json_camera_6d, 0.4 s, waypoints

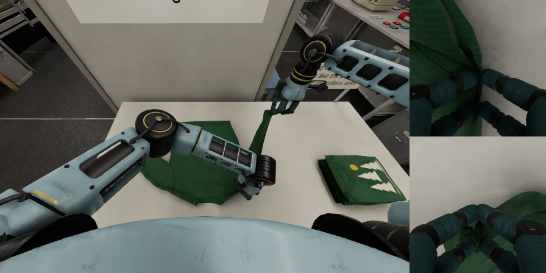R 281 -100 519, -1 53 85, -12 84 -53, 0, tips 18 -5 131, 19 4 132, -19 8 130, -19 -8 130. L 163 214 572, 0 54 84, 50 73 -46, 0, tips 19 10 129, 19 -6 127, -19 -8 128, -19 8 128. Base. Head 0 57. Camera 638, 0 -54 -84
{"right": {"position": [0.281, -0.100, 0.519], "rotation": [0.992, 0.108, -0.058, -0.123, 0.838, -0.531], "gripper": 0.000, "thumb": [0.018, -0.005, 0.131], "index": [0.019, 0.004, 0.132], "middle": [-0.019, 0.008, 0.130], "ring": [-0.019, -0.008, 0.130]}, "left": {"position": [0.163, 0.214, 0.572], "rotation": [0.868, -0.417, 0.271, 0.497, 0.733, -0.465], "gripper": 0.000, "thumb": [0.019, 0.010, 0.129], "index": [0.019, -0.006, 0.127], "middle": [-0.019, -0.008, 0.128], "ring": [-0.019, 0.008, 0.128]}, "base": [0.000, 0.000, 0.000], "head": [0.000, 1.000]}

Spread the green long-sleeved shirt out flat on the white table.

{"right": {"position": [0.342, -0.071, 0.566], "rotation": [0.992, 0.106, -0.062, -0.123, 0.839, -0.530], "gripper": 0.000, "thumb": [0.019, 0.020, 0.115], "index": [0.019, -0.032, 0.103], "middle": [-0.019, -0.024, 0.108], "ring": [-0.019, 0.025, 0.107]}, "left": {"position": [0.165, 0.223, 0.576], "rotation": [0.903, -0.362, 0.233, 0.430, 0.760, -0.487], "gripper": 0.000, "thumb": [0.019, -0.009, 0.119], "index": [0.019, 0.020, 0.111], "middle": [-0.019, 0.020, 0.110], "ring": [-0.019, -0.020, 0.109]}, "base": [0.000, 0.000, 0.000], "head": [0.000, 1.000]}
